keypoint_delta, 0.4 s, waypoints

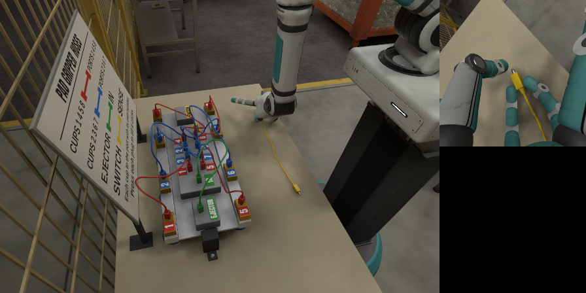R 170 642 808, -6 67 74, 4 74 -67, 31, tips 0 -24 147, 113 -36 130, 15 17 146, -15 18 146, -111 -36 131. Base. Camera 668, 1 73 69, 100 -1 0

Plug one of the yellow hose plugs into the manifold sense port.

R499504500501508492500491507t500510499i500500500m497500500r503499500l498499498 B500500500
